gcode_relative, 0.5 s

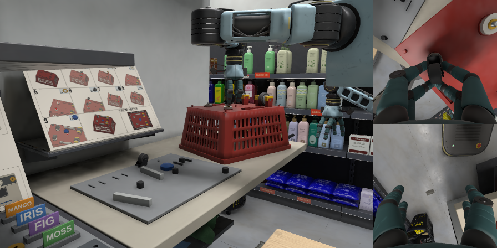R 334 -302 46, 0 0 -100, 0 100 0, 112, tips 19 -66 131, 19 66 131, -19 66 131, -19 -66 131. L 441 185 216, 0 -1 -100, 85 -52 0, 19, tips 18 18 130, 19 -17 130, -19 -5 126, -19 4 125. Base. Camera -363 887 303, 84 -51 -17, -52 -85 0

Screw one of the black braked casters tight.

T2 G91 G1 X-7.5 Y15.6 Z-0.9 A0.1 B-0.2 C-53.6 S4.0
